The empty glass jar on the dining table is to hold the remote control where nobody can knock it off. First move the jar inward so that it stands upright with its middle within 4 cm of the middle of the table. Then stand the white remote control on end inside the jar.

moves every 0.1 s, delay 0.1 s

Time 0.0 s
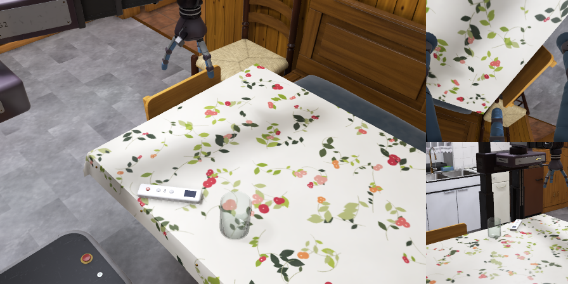C542 R485673526500600500431500572142t500418647i571541647m429541647e463611514

hold
R500502500
R500506500e500506500
R500513500e500513500
R500521500e500520500
R500529500e500526500
R500536500e500530500
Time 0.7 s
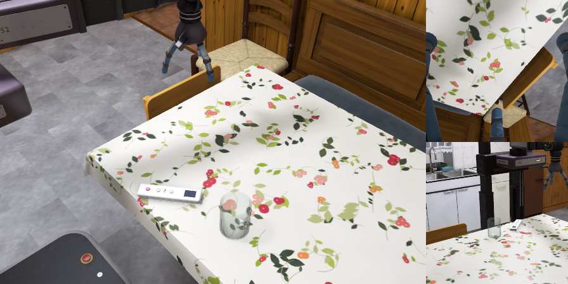C542 R485677525500600500431500572142t500418647i571541647m429541647e463614514

R500537500e500531500
R500538500e500531500
R500537500e500531500
R500538500e500531500
R500537500e500531500
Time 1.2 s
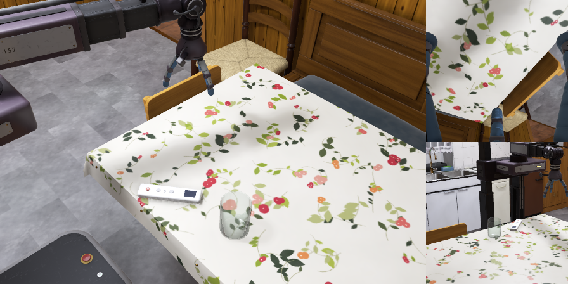C542 R485689525500600500431500572142t500418647i571541647m429541647e463626514

R500538500e500531500
R500538500e500531500
R500537500e500531500
R500538500e500531500
R500537500e500531500
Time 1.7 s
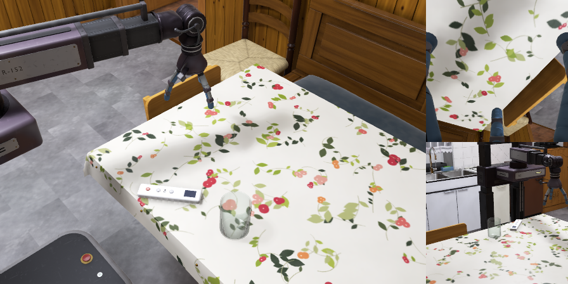C542 R485700525500600500431500572142t500418647i571541647m429541647e463639514

R500536500e500531500
R500531500e500531500
R500524500e500524500
hold
hold
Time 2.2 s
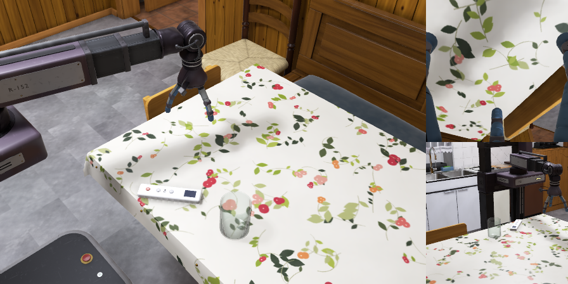C542 R485712525500600500431500572142t500418647i571541647m429541647e463651514

hold
hold
R504500488t500503500i498499500m502499500
R508500475t500508500i493496500m507496500
R514500457t500512500i490494500m510494500
R518500444t500511500i491495500m509495500
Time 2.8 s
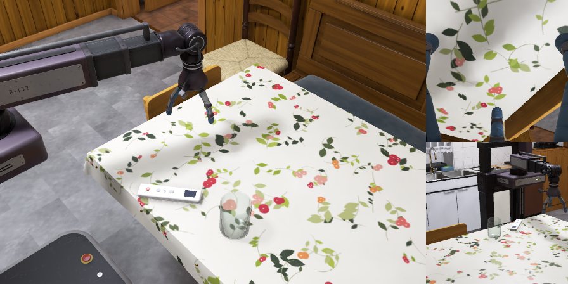C542 R485714524500600500431500572142t500420647i569540647m431540647e463652511

R521500435t500508500i491495500m509495500
R522500431t500506500i492496500m508496500
R522500430t500504500i497498500m503498500
R522500431t500504500i497498500m503498500
R522500431t500502501i491494501m509494501
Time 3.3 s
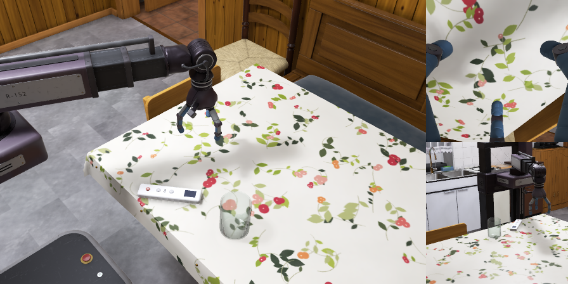C542 R494714499500600500431500572112t500436647i555532647m445532647e470652491

R523500431t500497500i499500500m501500500
R523500430t500500499i500500499m500500499
R523500430t500512500i487493499m513493499
R523500430t500502499i502501499m499501499
R522500431t500499500
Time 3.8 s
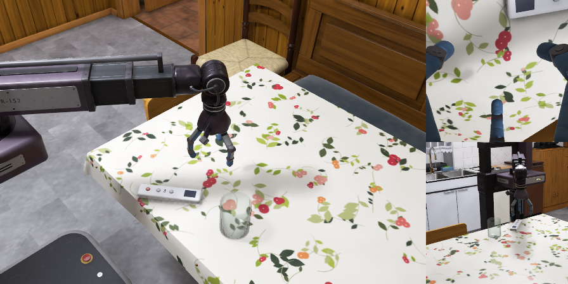C542 R502714475500600500431500572106t500436647i552530647m448530647e478652469

R522500431
R522500432m496502500
R521500437
R518500444
R514500455
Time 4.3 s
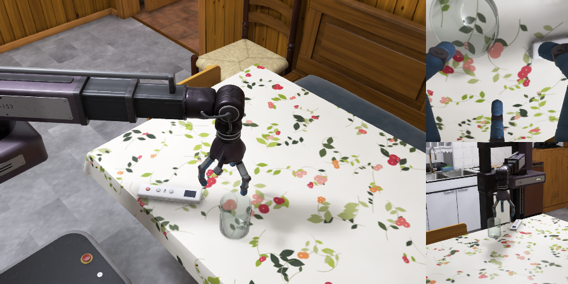C542 R512714445500600500431500572107t500438647i553531646m447531647e487652447

R511500466
R507500479
hold
hold
hold
